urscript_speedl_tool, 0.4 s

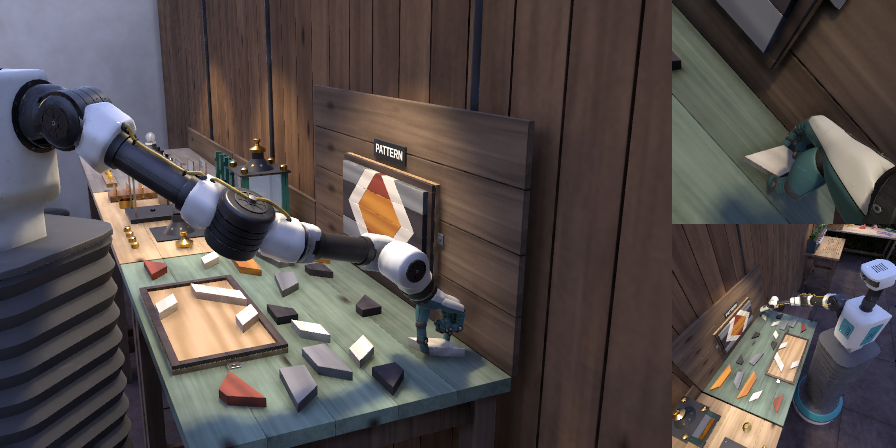R 196 599 1250, 2 100 2, 77 -2 63, 30, tips 15 16 124, 15 78 126, 7 43 74, -10 40 66, -21 39 59. Base. Camera 622, 0 27 96, 100 1 0

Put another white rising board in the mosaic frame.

speedl(in_tool([0.000, 0.002, -0.017, 0.00, 0.00, 0.00]), a=5)
rq_move(221)
set_thumb([0.002, 0.042, -0.009])
set_index([0.005, -0.041, -0.010])
set_middle([0.000, 0.000, -0.008])
set_ring([0.000, -0.002, -0.006])
set_little([0.000, 0.000, -0.006])
set_base([0.000, 0.000, 0.000])
